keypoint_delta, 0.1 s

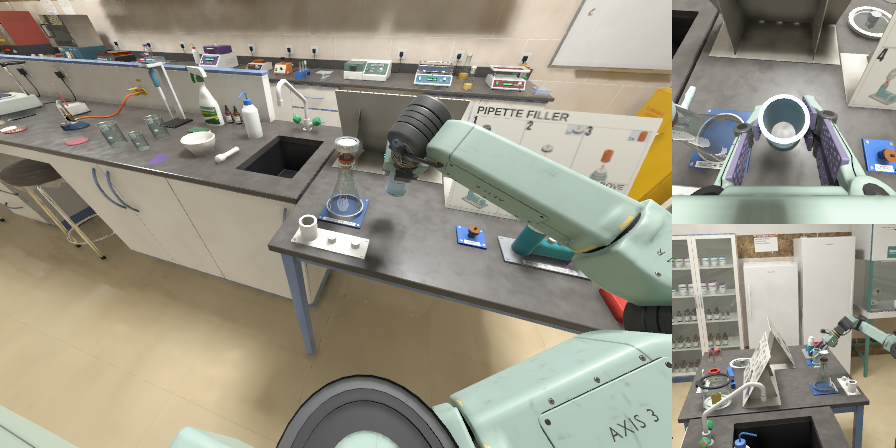R 163 293 514, 16 69 71, 97 0 -23, 44. Base. Camera 447, 0 68 73, 100 0 0

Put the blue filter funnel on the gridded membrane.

R482465467502500497482500507 B500500500
